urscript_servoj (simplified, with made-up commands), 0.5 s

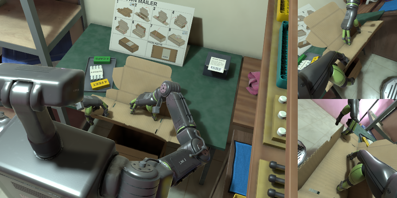R joints 52 21 -52 71 80 -73 -54, 521 -55 850, 0 1 -100, 5 100 1, 96, tips 15 -9 124, 24 103 125, 7 103 124, -10 40 66, -22 39 60. L joints 49 54 -71 118 51 -49 40, 415 118 866, -12 -20 -97, -87 49 1, 51, tips 15 -14 125, 24 -79 126, 7 -79 125, -10 -40 66, -21 -39 60. Torso joints 449. Base. Camera -257 -344 1889, 63 22 -75, 35 -94 2
right: servoj([0.9000, 0.3735, -0.9140, 1.2447, 1.3886, -1.2657, -0.9511])
right: rq_move(0)
right: set_thumb([0.015, -0.009, 0.124])
right: set_index([0.024, 0.103, 0.125])
right: set_middle([0.007, 0.103, 0.124])
right: set_ring([-0.010, 0.040, 0.066])
right: set_little([-0.022, 0.039, 0.060])
left: servoj([0.8507, 0.9502, -1.2466, 2.0549, 0.8981, -0.8555, 0.6912])
left: rq_move(120)
left: set_thumb([0.015, -0.014, 0.125])
left: set_index([0.024, -0.079, 0.126])
left: set_middle([0.007, -0.079, 0.125])
left: set_ring([-0.010, -0.040, 0.066])
left: set_little([-0.021, -0.039, 0.060])
set_torso([0.449])
set_base([0.000, 0.000, 0.0000])

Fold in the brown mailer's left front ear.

right: servoj([0.8927, 0.3582, -0.9300, 1.2060, 1.3726, -1.2590, -0.9644])
right: set_index([0.023, 0.103, 0.125])
right: set_middle([0.006, 0.105, 0.127])
left: servoj([0.8435, 0.9821, -1.2267, 2.0111, 1.0494, -0.7720, 0.6425])
left: set_thumb([0.015, -0.013, 0.124])
left: set_index([0.024, -0.079, 0.125])
left: set_middle([0.007, -0.080, 0.126])
set_base([0.000, 0.000, 0.0001])
